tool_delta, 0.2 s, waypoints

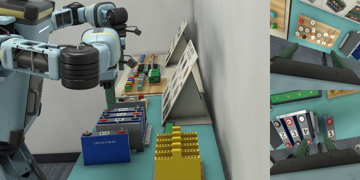R -112 398 1333, 1 100 0, -5 0 -100, 56. L -90 368 1807, 0 100 0, 1 0 -100, 110. Base. Camera 572, -2 26 97, 100 9 0

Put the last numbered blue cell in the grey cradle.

R486546505500499496503 L500500500500500500500 B500500500
